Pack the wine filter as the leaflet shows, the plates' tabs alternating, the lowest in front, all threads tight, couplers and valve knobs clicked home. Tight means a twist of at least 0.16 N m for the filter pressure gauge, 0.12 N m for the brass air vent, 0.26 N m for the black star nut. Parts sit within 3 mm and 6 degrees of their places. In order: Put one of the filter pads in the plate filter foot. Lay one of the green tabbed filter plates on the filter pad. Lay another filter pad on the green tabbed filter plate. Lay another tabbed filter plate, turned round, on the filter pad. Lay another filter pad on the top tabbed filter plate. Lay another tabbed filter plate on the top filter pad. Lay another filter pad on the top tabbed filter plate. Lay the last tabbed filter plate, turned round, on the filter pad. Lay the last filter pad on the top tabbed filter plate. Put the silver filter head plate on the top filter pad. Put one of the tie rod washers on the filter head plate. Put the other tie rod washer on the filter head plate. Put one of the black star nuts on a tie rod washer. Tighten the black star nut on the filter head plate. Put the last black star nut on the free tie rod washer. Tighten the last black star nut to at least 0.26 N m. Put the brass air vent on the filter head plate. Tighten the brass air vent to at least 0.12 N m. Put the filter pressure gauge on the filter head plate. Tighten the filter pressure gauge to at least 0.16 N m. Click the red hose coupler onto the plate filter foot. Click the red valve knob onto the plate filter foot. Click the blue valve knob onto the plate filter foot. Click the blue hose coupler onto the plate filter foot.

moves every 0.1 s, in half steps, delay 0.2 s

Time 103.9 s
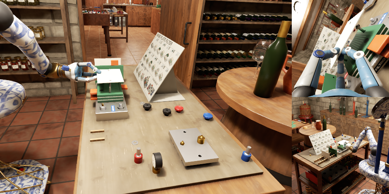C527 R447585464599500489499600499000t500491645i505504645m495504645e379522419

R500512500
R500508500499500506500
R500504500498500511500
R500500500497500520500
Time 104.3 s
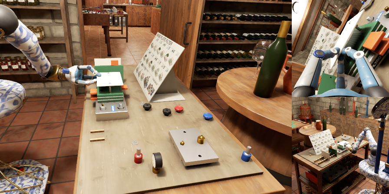C527 R447588464599501488499600499000t500491645i505504645m495504645e381525420

R500498500495500526500
R501500502495500526500
R501504502495500521500
R500510500498498511500
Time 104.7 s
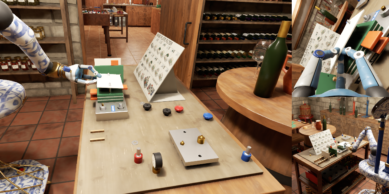C527 R447589464598513488487599496000t500491645i505504645m495504645e377519419

R500514500
R500512500500500503500
hold
hold
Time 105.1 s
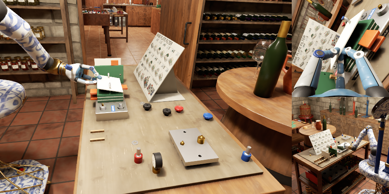C527 R447591464597522488478597494000t500491645i505504645m495504645e375517419

hold
Rt500517490i479487484m520488485
Rt500500501i499500500m501500500
Rt500499500i501500500m499500500
Rt500499499i501500499m499500499
Rt500499499i501500499m499500499
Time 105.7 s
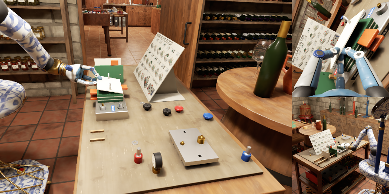C527 R447592464597523488477597494000t500490646i505505646m495505645e375517419

Rt500498499i502500499m498501499
Rt500498500i502501500
hold
Rt500499500
Rt500501500
